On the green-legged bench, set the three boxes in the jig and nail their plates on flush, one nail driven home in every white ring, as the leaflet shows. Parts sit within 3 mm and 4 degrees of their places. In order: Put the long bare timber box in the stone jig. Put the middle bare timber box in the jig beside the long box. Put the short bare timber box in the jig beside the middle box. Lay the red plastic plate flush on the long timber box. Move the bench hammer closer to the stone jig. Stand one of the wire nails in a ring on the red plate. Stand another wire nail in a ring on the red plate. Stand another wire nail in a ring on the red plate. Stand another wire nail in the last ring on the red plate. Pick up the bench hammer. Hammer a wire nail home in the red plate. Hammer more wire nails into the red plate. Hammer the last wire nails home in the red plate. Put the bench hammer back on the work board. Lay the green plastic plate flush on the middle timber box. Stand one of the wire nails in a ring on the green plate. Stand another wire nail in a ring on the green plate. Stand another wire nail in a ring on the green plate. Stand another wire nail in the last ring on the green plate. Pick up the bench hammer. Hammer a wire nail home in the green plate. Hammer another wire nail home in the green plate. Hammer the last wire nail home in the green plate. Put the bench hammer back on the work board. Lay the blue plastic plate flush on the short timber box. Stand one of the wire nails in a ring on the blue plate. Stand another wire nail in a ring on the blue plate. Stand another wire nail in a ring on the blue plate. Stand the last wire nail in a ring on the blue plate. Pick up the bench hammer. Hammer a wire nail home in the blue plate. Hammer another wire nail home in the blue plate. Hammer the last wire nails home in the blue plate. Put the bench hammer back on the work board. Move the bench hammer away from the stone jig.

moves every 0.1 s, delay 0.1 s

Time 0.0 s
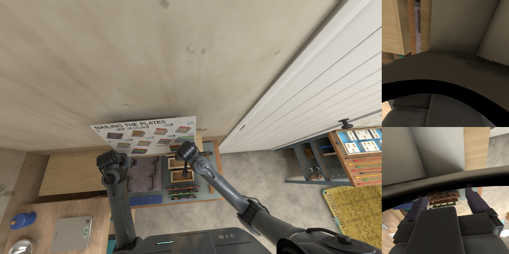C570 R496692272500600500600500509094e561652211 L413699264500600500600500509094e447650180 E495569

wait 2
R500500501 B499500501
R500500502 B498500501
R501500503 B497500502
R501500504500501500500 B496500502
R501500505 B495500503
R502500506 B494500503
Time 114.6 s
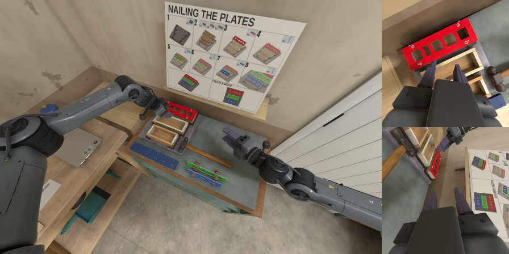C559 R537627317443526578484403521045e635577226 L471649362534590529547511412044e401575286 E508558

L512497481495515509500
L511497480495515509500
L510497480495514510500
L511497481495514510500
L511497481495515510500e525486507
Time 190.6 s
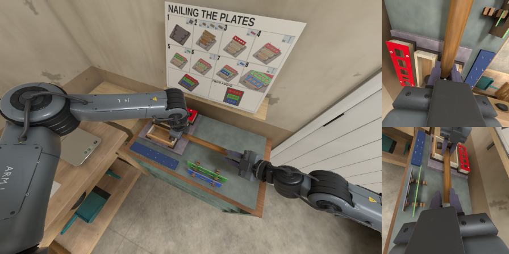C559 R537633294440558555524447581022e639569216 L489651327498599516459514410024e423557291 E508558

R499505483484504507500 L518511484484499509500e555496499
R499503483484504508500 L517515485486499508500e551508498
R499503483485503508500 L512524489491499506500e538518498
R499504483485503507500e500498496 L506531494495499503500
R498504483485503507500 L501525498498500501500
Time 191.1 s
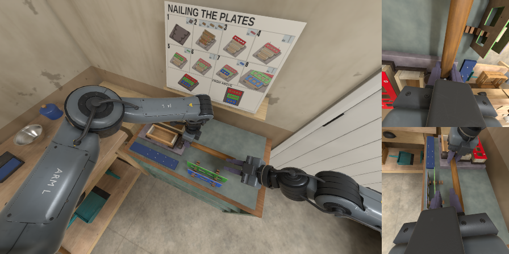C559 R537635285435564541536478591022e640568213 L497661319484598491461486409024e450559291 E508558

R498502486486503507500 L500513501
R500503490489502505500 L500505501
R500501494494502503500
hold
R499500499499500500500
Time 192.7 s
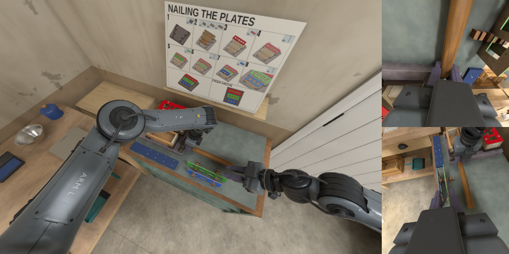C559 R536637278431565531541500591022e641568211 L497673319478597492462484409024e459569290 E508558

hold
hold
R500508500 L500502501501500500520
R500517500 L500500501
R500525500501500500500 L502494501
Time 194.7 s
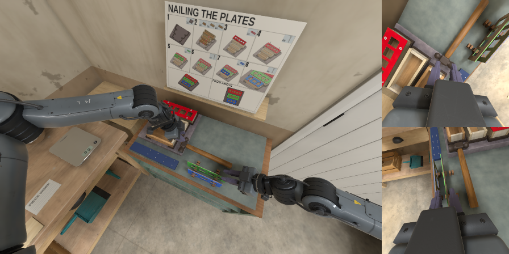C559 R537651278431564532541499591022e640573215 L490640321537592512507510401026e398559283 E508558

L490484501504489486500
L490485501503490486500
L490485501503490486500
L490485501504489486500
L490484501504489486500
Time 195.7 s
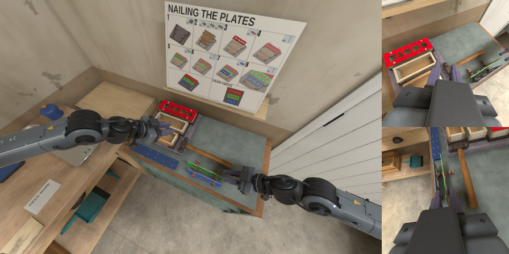C559 R537651278431564532541499591022e640573215 L479623322565562544550508414026e368568259 E508558

L489485501504490487500
L490486501503491488500
L492489501503493491500
L494493501502495494500
L497497500501498497500
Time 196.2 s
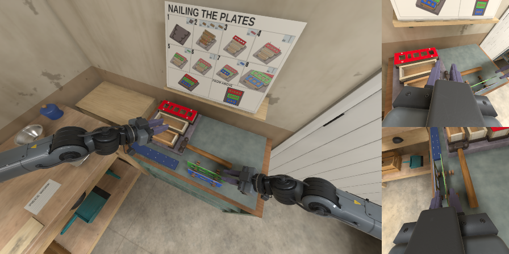C559 R537651278431564532541499591022e640573215 L473616322568544559566500424026e360572246 E508558

hold
hold
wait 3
L501500500
hold
hold
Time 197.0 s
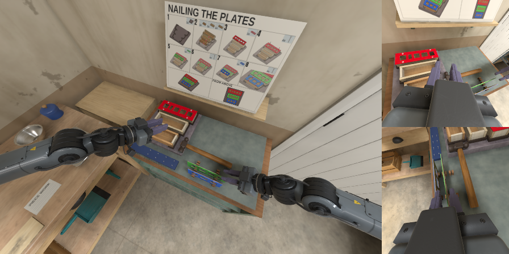C559 R537651278431564532541499591022e640573215 L473616322568543559566500424026e359573245 E508558

hold
R501506501
R502513501499500500500
R501518500
R500520500499499501500
R501517500
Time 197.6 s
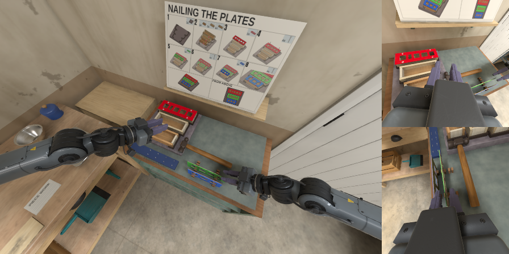C559 R537657278430565531541500591022e639576217 L473616322568543559566500425026e359573245 E508558

R501512500500500500500
R500506500
hold
hold
R500500499500500500478
hold
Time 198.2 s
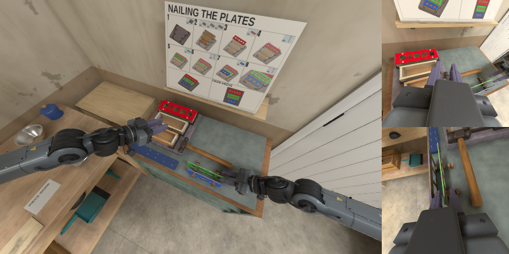C559 R537662278430564531541501591022e638577218 L473616322568543559566500424026e359573245 E508558

hold
hold
hold
hold
hold
hold
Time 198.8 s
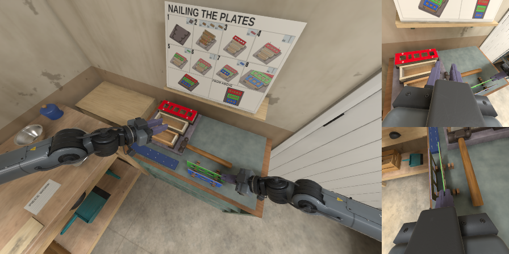C559 R537662278430564531541501591002e638578218 L473616322568543559566500424026e359573245 E508558

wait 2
R500492501
R500482501
R500468501
R500457501
R498454503498501502500
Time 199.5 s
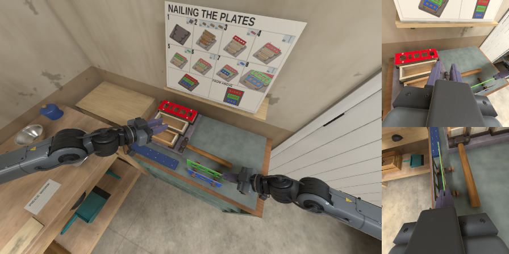C559 R537654278430564531541501591002e639575215 L473616322568543559566500424026e359573245 E508558

R494458507495502504500
R489470513491503507500 L500500500
R484481517488505509500
R483488519487506510500
R484491519486506511500e492497523
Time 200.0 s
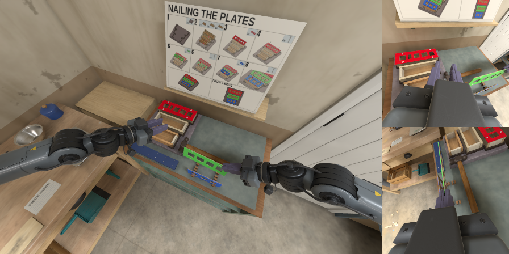C559 R532634284425561526546519587002e638569220 L473616322568543559566500425026e359573245 E508558

R484491519486506511500
R484491519487506510500
R484491519487506510500
R484491519487506511500
R484491520487506511500
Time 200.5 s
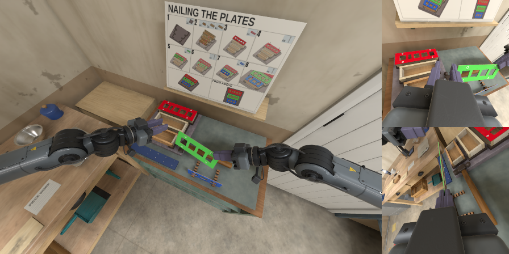C559 R523629295416551520548550572002e633570231 L473616322568543559566500425026e359573245 E508558

R484491519487506510500
R484490519487506510500
R485491520487506510500
R485491520487506510500e489508516
R485491520487506511500e489508515 L501500500
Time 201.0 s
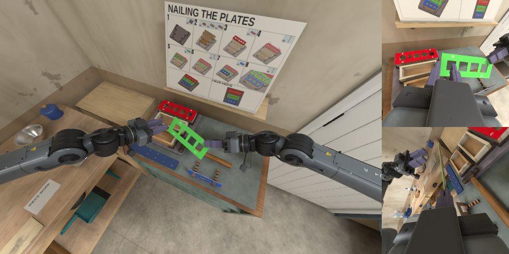C559 R515625305410540518543573553002e628574239 L473616322568543559566500425026e359573246 E508558

R485492519487506510500 L505501498
R486492518488505509500 L510501495
R490493513491504507500 L516499492
R494496508495503505500 L519500491
R498498504 L516501493
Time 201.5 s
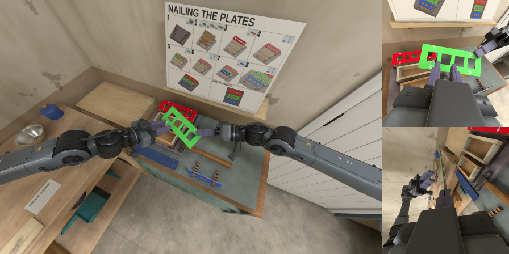C559 R506620315406528519533590529002e623580246 L478616320568543559566500424026e362573250 E508558

L510500495
R500500500500500500500 L504499498
hold
R500500500 L500500500
hold
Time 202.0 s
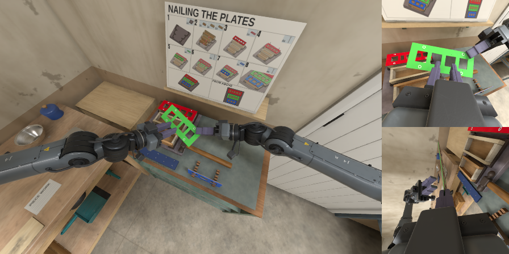C559 R506620316406527520532591528002e622580246 L482616318568543559566500425026e363573252 E508558

hold
L504501505500500499500e503497506
L509502510
L513503515
L515504517501501499500
L513507514
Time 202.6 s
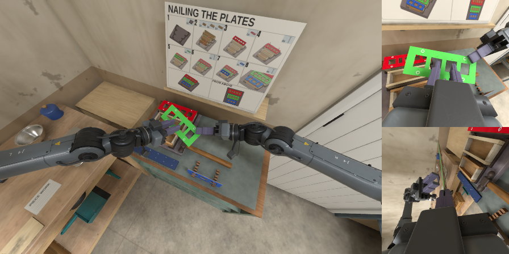C559 R506620316406527520532591528002e622580246 L487617324569541559565500424026e368573259 E508558

L508510509
L505510505
L503509502
L501505501
hold
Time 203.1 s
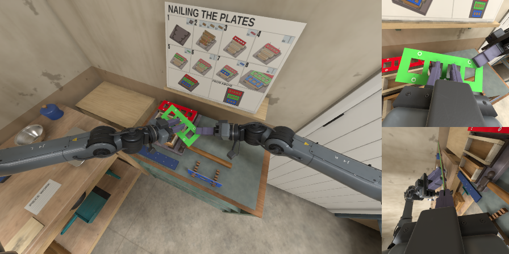C559 R506620316406527520532591528002e622580246 L490622327569541559565500424026e371576262 E508558

L500500500
L500500500500500500474
hold
hold
hold
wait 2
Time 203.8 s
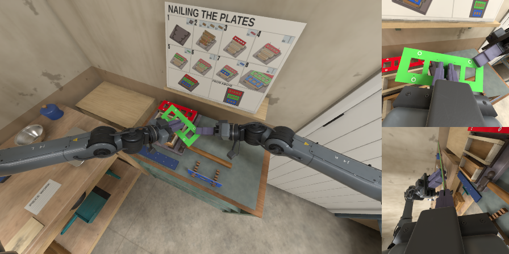C559 R506620316406527520532591528002e622580246 L490622327569541559565500424012e371576263 E508558

hold
hold
hold
hold
R500500500500500500520
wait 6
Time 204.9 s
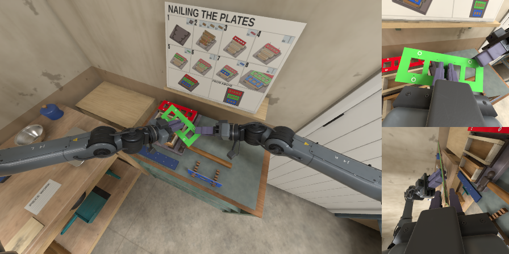C559 R506620316406527520532591528022e622580246 L490622327569541559565500424011e371576263 E508558

hold
R504499499
R511497498
R522494496501500499500
R533492493503499498500
R532493493507498496528 L499503503499499501500
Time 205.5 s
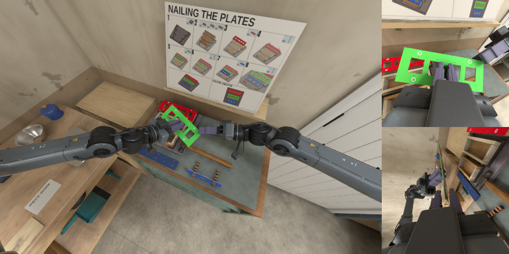C559 R513618314406528520533590529022e627578240 L490622327569541559565500424011e371576263 E508558

R521498496511497493500e509484487 L495508507497497502500
R511501499514497491500e504485495 L489515514495494504500
R506503501515497490500 L483524522492490506500
R505504501515496490500 L481529525491488507500
R504504501515496490500 L480531526490488508500e514496515
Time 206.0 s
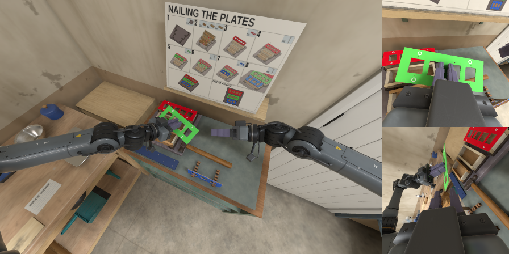C559 R522618313409536522542577548032e630573236 L486629333561550561572498430011e373576265 E508558

R504504501515497490500 L480531526490488508500
R504504501514497490500 L479530526490488508500
R505504501514496490500 L479531526490487508500
R504504501515496490500 L480531526490487508500
R504503502515497490500 L486529525492490506500e522503517
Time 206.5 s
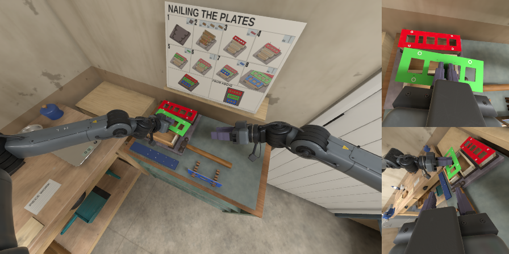C559 R525620313416546528550548572050e631568235 L473648349536571561587498452011e384576276 E508558

R505503501515497490500 L494526524495494504500e524503516
R505504501515497490500 L500521519497497502500e519505512
R505504501515497490500 L503513513e513507507
R504503501515497490500 L503506507
R504503501515497490500
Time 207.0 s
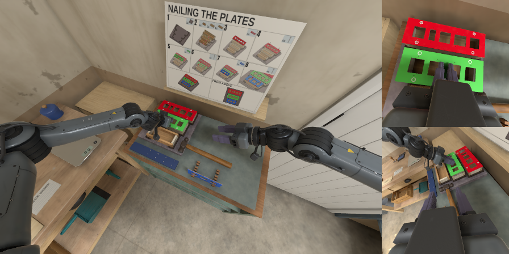C559 R527622314423552538551514585050e631566234 L471659360527577558591499459011e393579281 E508558

R504503502514496490500e500495499 L500500500
R504503502514496491500e501495498
R505502502515497491500
R505502501515497490500
R504503501515497490500
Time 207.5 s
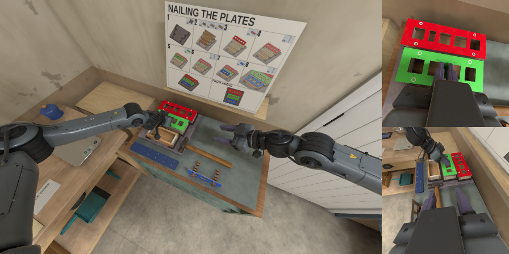C559 R530623315430553548545480587050e632564232 L471659360527577558591499459011e393578281 E508558

R504503501515497490500
R504503501515496490500
R505502502515496490500
R504502502515497491500
R504502501515497491500e502502496
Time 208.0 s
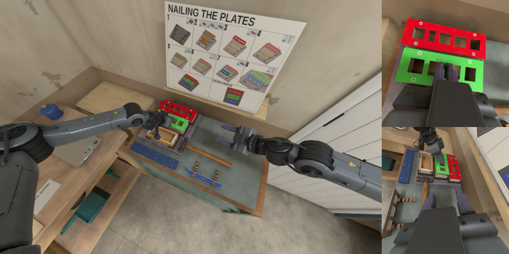C559 R532625316436550559532448579050e633566230 L471659360527577558591499459011e393578281 E508558

R504502501514497490500e501501498
R504501501514497490500e502503497
R504501502515496491500e502504497
R505503501515496491500
R505502501515497490500
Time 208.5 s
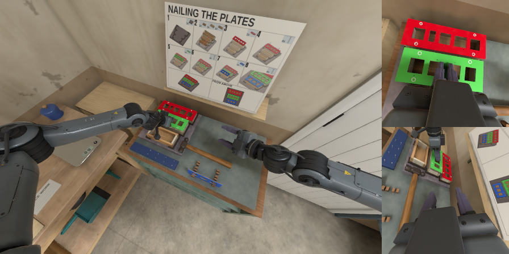C559 R534626317440544567517425564050e634568229 L471660360527577558591499459011e393579281 E508558

R503502501515497490500
R503500501515497491500
R504501501515496491500
R504501501515497491500
R503501500513497492500
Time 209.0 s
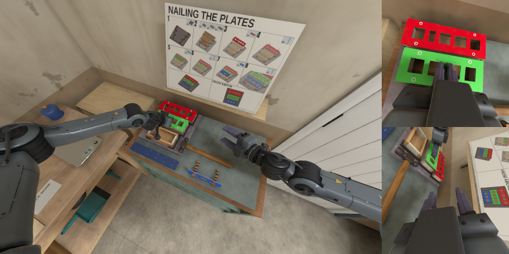C559 R537627317443533575496408538050e635574227 L471660360527577558591499459011e393579281 E508558

R502501500511497493500
R502500501509498494500
R502501501506499496500
hold
R500500500
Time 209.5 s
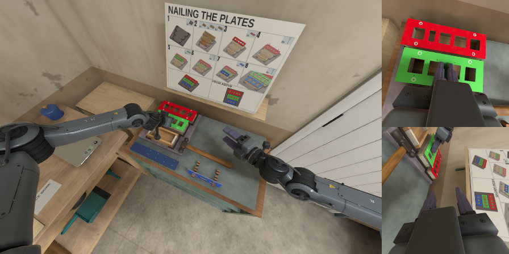C559 R538628317443527578485404522050e635576226 L471660360527577558591499459011e393579281 E508558

hold
hold
L499504499
L499508499501499500500
L499509499
L500507500
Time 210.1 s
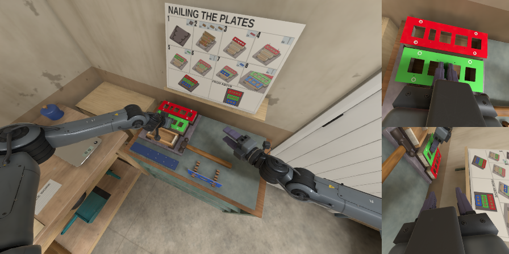C559 R538628317443526578485404522050e635576226 L471662359526576559592499460011e393581281 E508558

L500504500
hold
hold
L500501499500500500515
hold
hold
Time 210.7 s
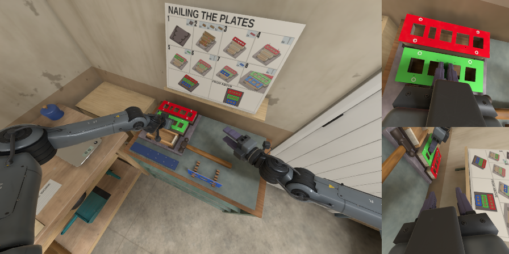C559 R538628317443526578485404522050e635576226 L471663359526576559592500460013e393581281 E508558

hold
L500499501
L500492501
L499484498500501500488
L492479487500503500500
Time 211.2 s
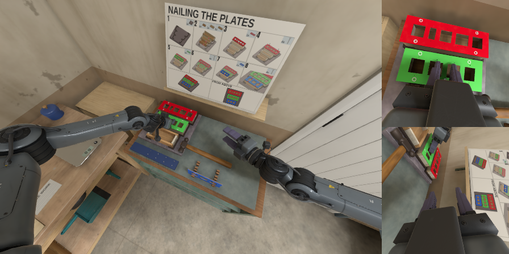C559 R538628317443526578485404522050e635576226 L471661359527576559591500460026e393581281 E508558

L484477476501506500500
L477484465502509499500
L474491458502511499500e457493464
Re499497503 L474494456502512499500
L474494456502512498500
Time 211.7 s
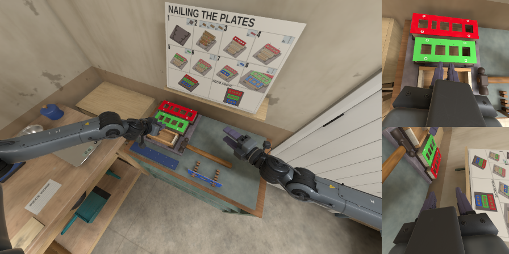C559 R538627317443526578485404522050e635575226 L460652342536574557584500446014e376575268 E508558

L473495456502511498500
L474500456502510499500
L478514461501508499500
L482528467500506499500
L488533476
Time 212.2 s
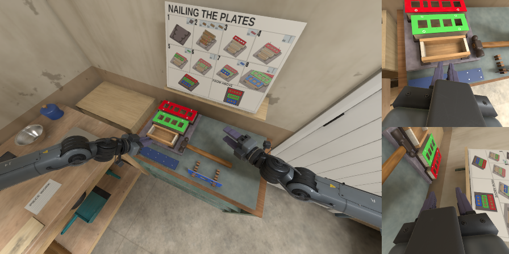C559 R538627317443526578485404522050e635574227 L447654319547571552573500432014e358575243 E508558

L492532484
L495524490
L497515494
L498507498
hold
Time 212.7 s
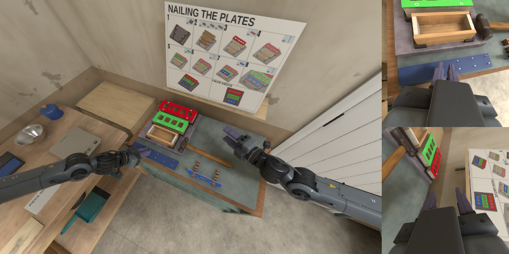C559 R538627317443526578485404522050e635574227 L443667312548571551572500431014e357579238 E508558

hold
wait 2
L500503500
L500507500501501500500
L500511499
L500511500500500499500
